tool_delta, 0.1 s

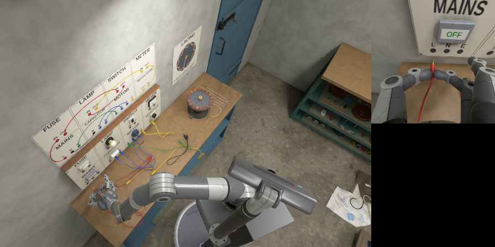R -411 1443 417, -68 50 53, 61 0 79, 4, tips 0 -16 160, 30 91 178, 0 12 161, -30 92 177. Base. Camera 2381, 6 85 53, 100 -7 0

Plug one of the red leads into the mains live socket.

R506501517500500500496t500510493i500502499m500486492r500502499 B500500500
